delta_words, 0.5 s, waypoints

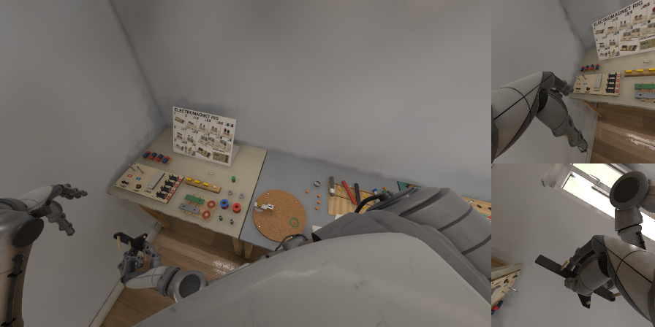R -330 571 105, -54 17 82, -84 -3 -55, 15, tips 16 33 134, 26 64 135, 7 64 135, -12 46 60. L -505 478 190, 0 100 0, 40 0 -91, 104, tips 9 10 133, 25 -112 135, 6 -113 135, -11 -113 131. Base. Head -24 52. Camera 851, 0 79 62, 100 -1 0

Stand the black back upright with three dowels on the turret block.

R right 4 away 2 tipaway 0 close 15t500520493i498490497m499491496r500500500 L right 4 up 1 away 2 tipaway 0 B486458371 E500500
